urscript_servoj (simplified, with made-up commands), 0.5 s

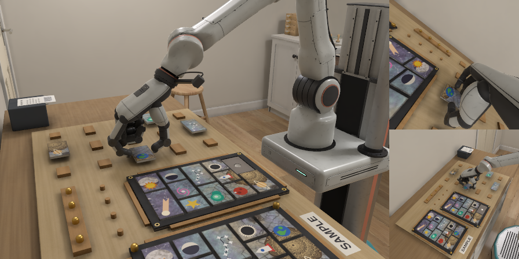R joints -1 9 110 -13 28 2, 666 25 26, 0 0 -100, 100 -5 0, 29, tips 23 31 156, 23 102 158, 9 62 105, -14 57 94, -30 55 84. Torso joints 380. Base. Camera 910 821 442, -41 -82 -39, -89 45 0
servoj([-0.0219, 0.1568, 1.9228, -0.2294, 0.4868, 0.0296])
rq_move(200)
set_thumb([0.023, 0.031, 0.156])
set_index([0.023, 0.102, 0.158])
set_middle([0.009, 0.062, 0.105])
set_ring([-0.014, 0.057, 0.094])
set_little([-0.030, 0.055, 0.084])
set_torso([0.380])
set_base([0.000, 0.000, 0.0000])

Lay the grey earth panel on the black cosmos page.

servoj([-0.0228, 0.1566, 1.9244, -0.2296, 0.4837, 0.0319])
rq_move(214)
set_thumb([0.024, 0.036, 0.155])
set_index([0.024, 0.097, 0.157])
set_ring([-0.014, 0.057, 0.093])
set_little([-0.029, 0.055, 0.084])
